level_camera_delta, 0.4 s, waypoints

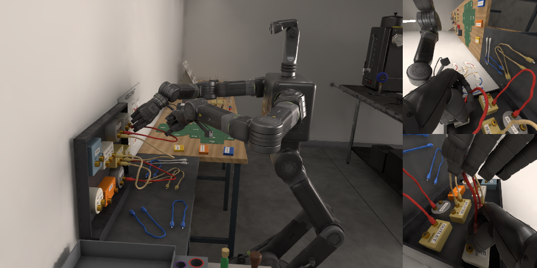R -255 429 1399, -72 69 2, -3 0 -100, 0, tips 16 42 105, 19 50 108, 7 45 62, -10 43 56, -22 42 51. L -123 431 1376, -75 65 13, -16 0 -99, 0, tips 18 -37 106, 19 -52 108, 7 -44 64, -10 -42 57, -22 -41 52. Base. Camera 1513, 1 29 96, 100 -4 0

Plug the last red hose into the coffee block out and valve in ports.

R495503499500500500500t503513493i503487491m500500500r500500500l501500501 L493501500t502483490i503515489m500500500r500499499l500500500
